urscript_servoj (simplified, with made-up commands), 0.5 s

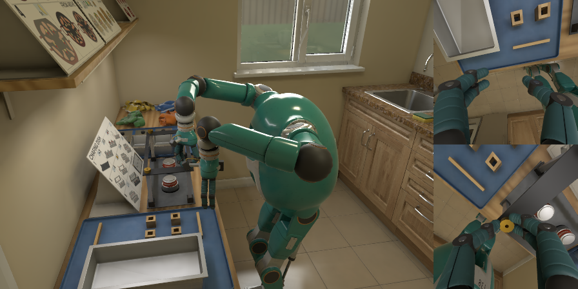R joints 115 24 -76 82 -75 90 -55, 415 93 188, 1 0 -100, 74 -67 0, 16, tips 0 -17 145, 12 14 146, -12 18 147. L joints 86 98 -60 122 -72 93 -58, 360 342 199, 1 1 -100, -25 -97 -1, 57, tips 0 38 145, 12 -37 147, -12 -37 147. Torso joints 473. Base. Camera 456 1148 775, -13 -89 -43, -99 15 -1
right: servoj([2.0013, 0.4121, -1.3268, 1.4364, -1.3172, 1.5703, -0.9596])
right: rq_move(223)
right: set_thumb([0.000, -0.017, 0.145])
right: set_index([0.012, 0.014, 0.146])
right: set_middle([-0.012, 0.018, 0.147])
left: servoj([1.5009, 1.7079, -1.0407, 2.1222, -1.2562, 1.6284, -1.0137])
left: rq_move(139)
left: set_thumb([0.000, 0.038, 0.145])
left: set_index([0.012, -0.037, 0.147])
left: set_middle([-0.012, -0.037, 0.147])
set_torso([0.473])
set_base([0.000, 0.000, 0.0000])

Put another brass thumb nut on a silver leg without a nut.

right: servoj([2.0676, 0.4217, -1.4270, 1.4136, -1.2341, 1.4987, 0.1416])
right: rq_move(254)
right: set_thumb([0.000, -0.008, 0.141])
right: set_index([0.012, 0.009, 0.145])
right: set_middle([-0.012, 0.007, 0.143])
left: servoj([1.4995, 1.7074, -1.0417, 2.1202, -1.2569, 1.6276, -1.0158])
left: set_index([0.012, -0.038, 0.147])
set_base([0.000, 0.000, 0.0002])
